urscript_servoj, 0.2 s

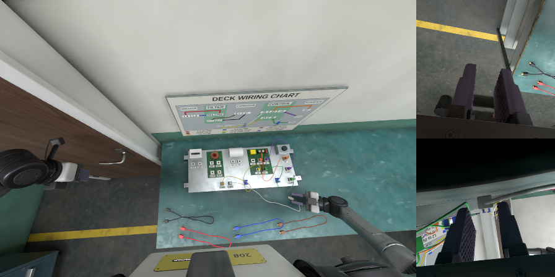R joints -33 59 -18 73 145 -60 38, 155 -467 30, 24 81 -53, -96 28 0, 28. L joints 57 97 -75 132 81 -74 36, 300 450 338, 0 0 -100, 0 -100 0, 24. Torso joints 609. Base. Head -4 69. Camera 216 -3 852, 36 -2 -93, -6 -100 0
servoj([-0.5820, 1.0234, -0.3132, 1.2712, 2.5261, -1.0552, 0.6687]) # right
rq_move(178) # right
servoj([0.9999, 1.6978, -1.3107, 2.2997, 1.4129, -1.2946, 0.6359]) # left
rq_move(190) # left
set_torso([0.609])
set_base([0.000, 0.000, 0.0000])
set_head([-0.0634, 1.2014])

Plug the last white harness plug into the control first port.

servoj([-0.5579, 0.9841, -0.2995, 1.2348, 2.4752, -1.0768, 0.6808]) # right
servoj([1.0014, 1.6990, -1.3089, 2.2998, 1.4159, -1.2966, 0.6341]) # left
set_torso([0.608])
